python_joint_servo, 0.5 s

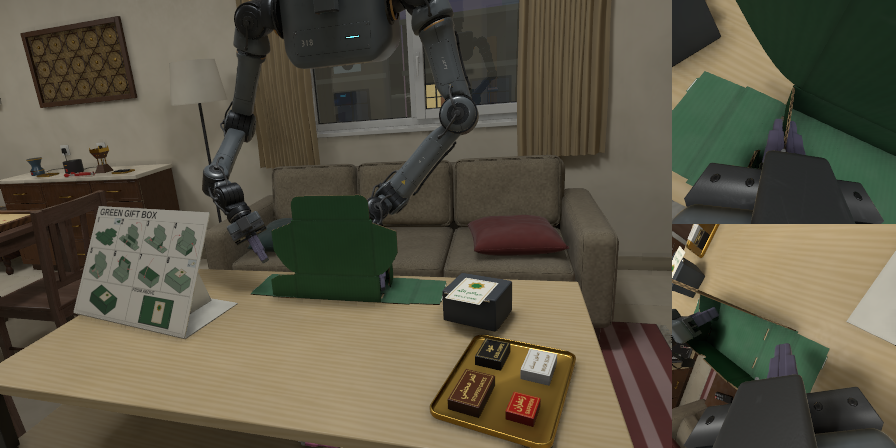R joints -13 24 -12 86 -45 -18 30, 355 -168 98, 34 57 -75, 53 -77 -35, 0. L joints 12 22 -90 69 46 -49 69, 350 150 26, 64 17 -75, 26 -97 0, 7. Torso joints 694. Base. Camera 1462 448 545, -90 -32 -29, -31 95 -10
right.servo_j([-0.229, 0.416, -0.209, 1.497, -0.777, -0.323, 0.524])
right.gripper.move(0.000)
left.servo_j([0.210, 0.375, -1.566, 1.202, 0.795, -0.853, 1.205])
left.gripper.move(0.007)
torso.move(0.694)
base.move(0.000, 0.000, 0.000)

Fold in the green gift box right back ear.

right.servo_j([0.055, 0.250, -0.171, 1.091, -0.887, -0.434, 0.951])
left.servo_j([0.209, 0.367, -1.567, 1.180, 0.793, -0.839, 1.214])
left.gripper.move(0.000)
